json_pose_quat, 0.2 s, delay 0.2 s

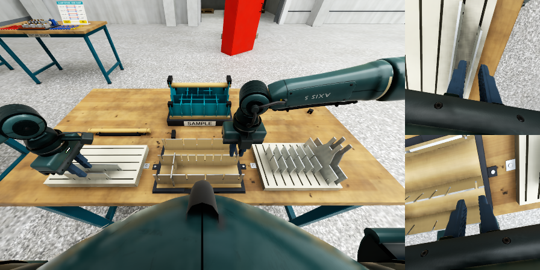R 377 -113 123, 0 0 -100, 0 -100 0, 20. L 327 380 98, 0 0 -100, -100 0 0, 20. Base. Head 0 48. Camera 108 0 507, 67 0 -74, 0 -100 0
{"right": {"position": [0.377, -0.113, 0.123], "rotation": [0.002, -1.000, 0.000, -0.001], "gripper": 0.020}, "left": {"position": [0.327, 0.380, 0.098], "rotation": [0.001, 0.708, -0.706, 0.001], "gripper": 0.020}, "base": [0.000, 0.000, 0.000], "head": [-0.001, 0.837]}

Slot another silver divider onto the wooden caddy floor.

{"right": {"position": [0.388, -0.214, 0.115], "rotation": [0.000, -1.000, 0.000, -0.001]}, "left": {"position": [0.327, 0.380, 0.099]}}
